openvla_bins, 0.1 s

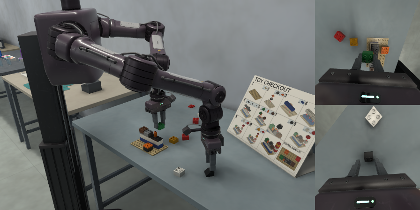R 200 220 1052, 7 93 37, -10 -36 93, 44. L 9 87 1266, 6 93 37, -77 28 -57, 30. Base. Camera 658, -7 -93 -37

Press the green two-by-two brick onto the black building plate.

128 128 128 128 128 128 103 126 133 123 128 125 127 0 128 128 128
